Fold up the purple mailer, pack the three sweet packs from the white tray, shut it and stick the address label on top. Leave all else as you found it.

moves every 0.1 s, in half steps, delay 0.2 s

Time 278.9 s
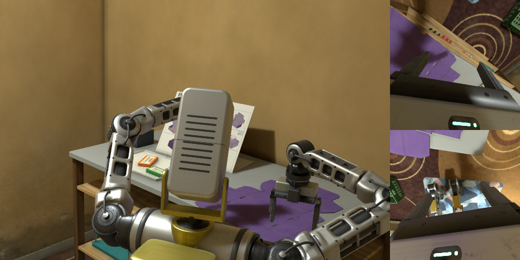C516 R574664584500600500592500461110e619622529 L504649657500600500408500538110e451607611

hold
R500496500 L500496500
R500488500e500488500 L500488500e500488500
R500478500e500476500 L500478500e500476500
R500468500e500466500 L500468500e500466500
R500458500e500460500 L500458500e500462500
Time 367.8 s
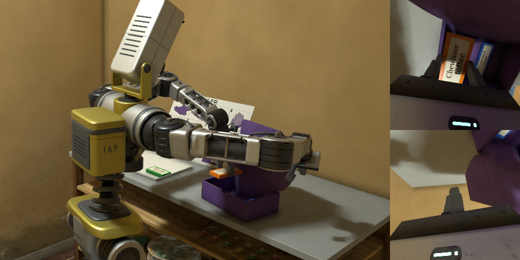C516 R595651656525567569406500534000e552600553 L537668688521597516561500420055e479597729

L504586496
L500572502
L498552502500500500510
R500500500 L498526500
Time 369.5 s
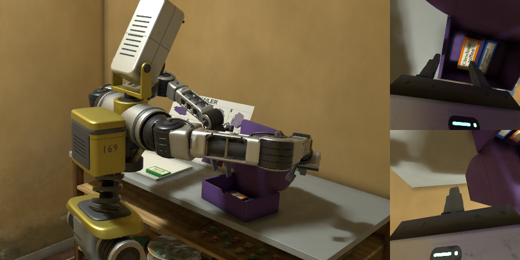C516 R595650656525567569406500534000e552600553 L525667697522596516560499420065e467595740

L422498570500528502504
L422502570500542502500
L422504568500554502504
L420506566500562500500
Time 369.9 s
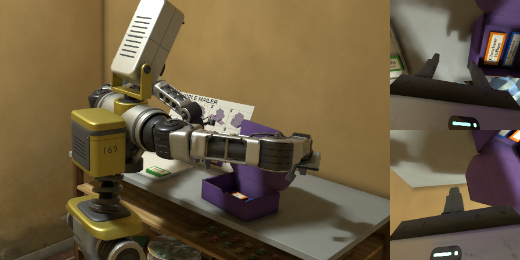C516 R595650656525567570406500534000e552601553 L508667712524597510541500409069e442594751

L420506566500564500503e358516504
L420506568500564500500e368518488
L422506568500566500503
L420506568502566502500
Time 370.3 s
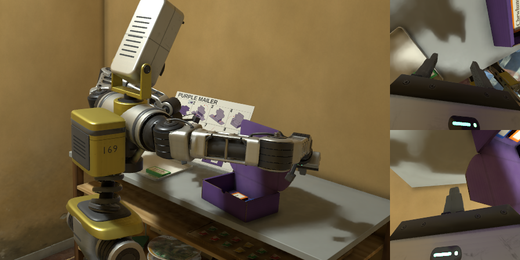C516 R595650656525567570406500534000e552600553 L490668727526596498494499400076e410598753

L420506568502566502503
L422506568500566500500
L426506564500560500500
L455502539502538500500
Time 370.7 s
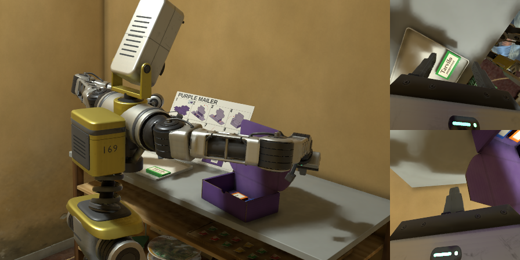C516 R595650656525567569406500534000e552600553 L473669742522596485447499415082e389604746

L486500512
hold
hold
L508536494500502502491
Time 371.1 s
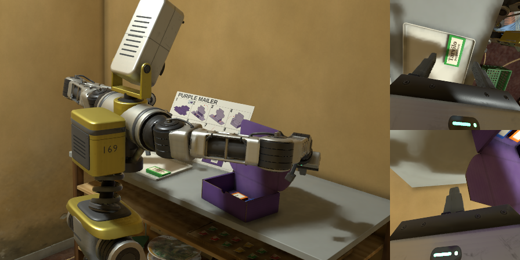C516 R595650656525567569406500534000e552600553 L467669747520596483434500425082e386606744

L514568490500502500488
L514572492500502500500
L508562494
L504554496
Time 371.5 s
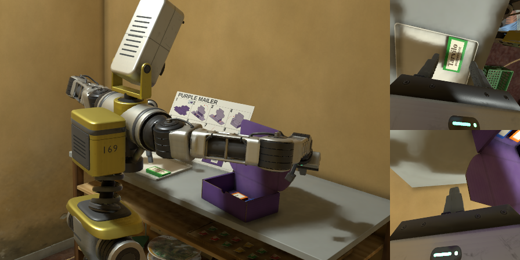C516 R595650656525567569406500534000e552600553 L469681745519597482433499426070e390605746

L502546498
L500526500
hold
L500500500
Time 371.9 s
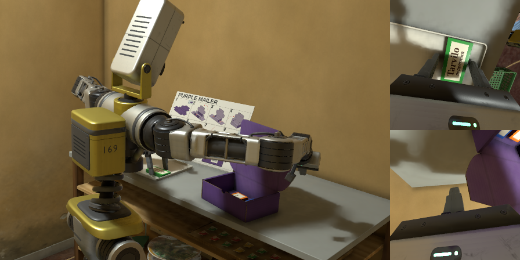C516 R595650656525567569406500534000e552600553 L469690745519597482433499426070e394606748

L500500500500500500471
hold
L500500500
hold
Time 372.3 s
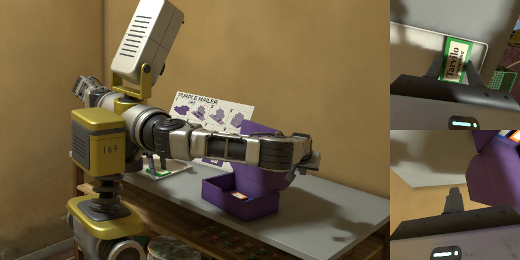C516 R595650656525567569406500534000e552600553 L469690745519597482433500426051e394606748

L500494500
L500460500
L502432500
L500450500
L500484500
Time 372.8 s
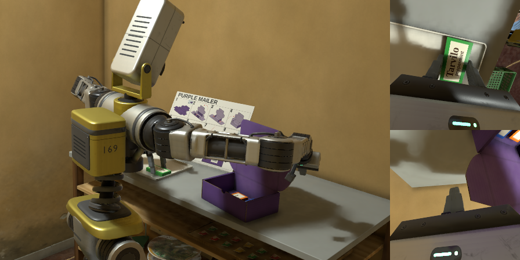C516 R595650656525567569406500534000e552600553 L470684745519597482433500426051e391605747

hold
L500500500
L504496494
L533482473500496500500
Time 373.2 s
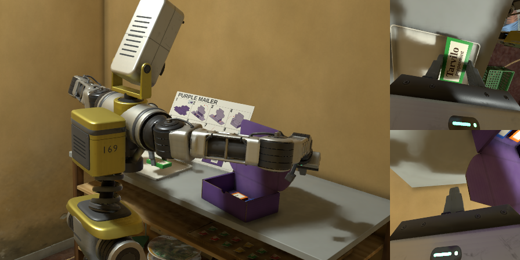C516 R595650656525567569406500534000e552600553 L470680745519597482433499426051e391605746

L564468448500488500500
L578466434500466500500
L578472434500444500500e571480522
L572478438500432498500e581476518
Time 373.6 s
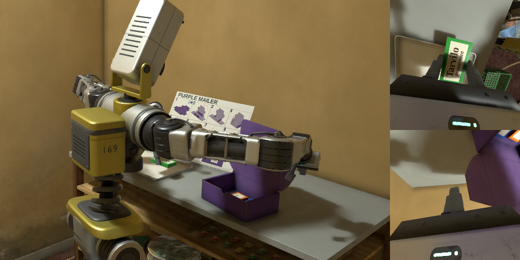C516 R595650656525567569406500534000e552600553 L479676737520597484439499421051e400604750

L570482442500428498500
L568484442500426500500
L568484442500426500500e612506503
L570484440500424498500e618524494
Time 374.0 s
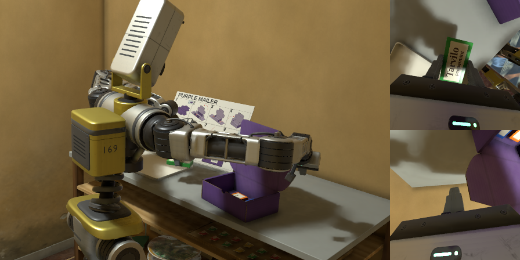C516 R595650656525567569406500534000e552600553 L495671723526597496486500401051e421599754

L574484436498424498500e627518482
Re500492500 L578486432498432500500e633506466
L578490428500448500500e632498452
Re500498500 L578494428500466498500e616498444
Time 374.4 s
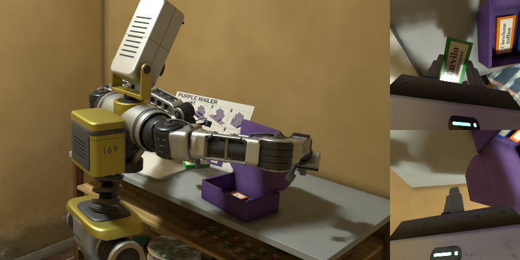C516 R595650656525567569406500534000e552600553 L511667710524597510541500409051e449602750

L578498428500484498500
L576500426500494500500
L576500426
L574510430
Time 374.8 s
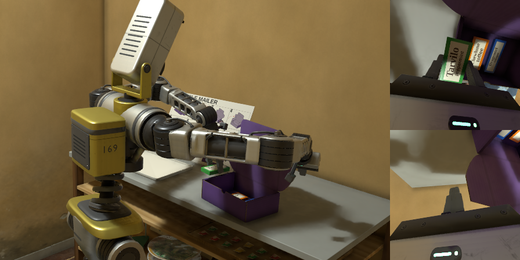C516 R595651656525567569406500534000e552600553 L529667693521597516560500420051e473603736

L566524438
L549544453
L527568477
L508578496
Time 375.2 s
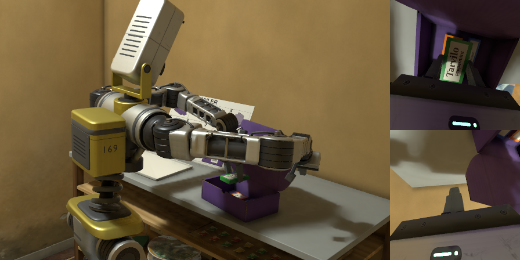C516 R595650656525567569406500534000e552600553 L544670679520597516561501420051e486607721

L500566502
L498544502498500498510
L498520502
L498506502
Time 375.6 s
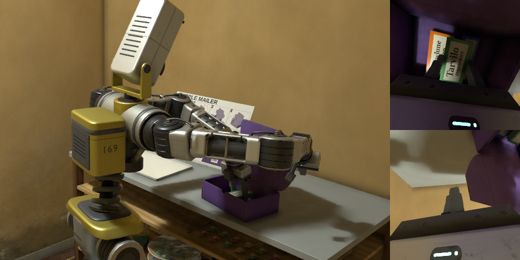C516 R595650656525567569406500534000e552600553 L546685677521597516560500420051e486615719

L500500500
hold
hold
L500456500
L496414502e500444512
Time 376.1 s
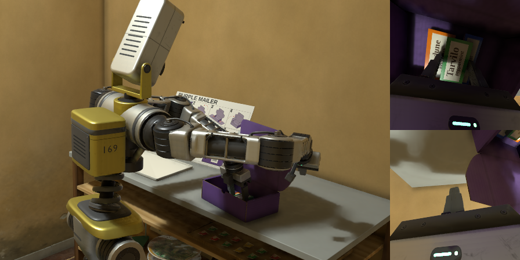C516 R595650656525567569406500534000e552600553 L546687677521597515560499420061e486615719

L482410515e487440528
L467428535e471460543
L454452557e454472557
L444474572
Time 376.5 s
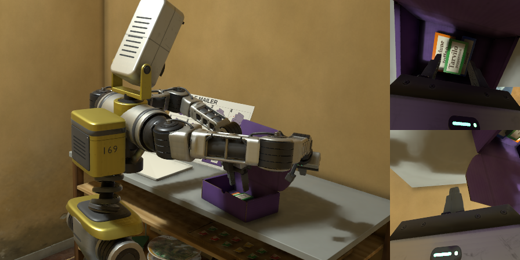C516 R595650656525567569406500534000e552600553 L543671679522596515560499420061e483605725

L438484578
L438482580
L438482580
L440482578502502500495
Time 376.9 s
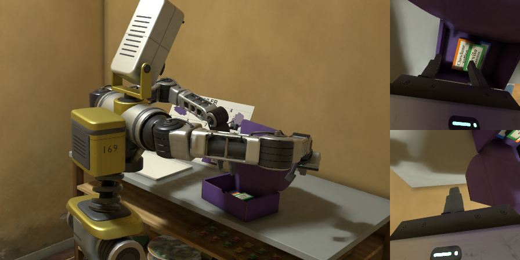C516 R595650656525567569406500534000e552600553 L531664695522596515560499420061e467601740

L450482578502506498500
L466480579504510490481
L502476572509524476500
L540474559513538464481e433500518
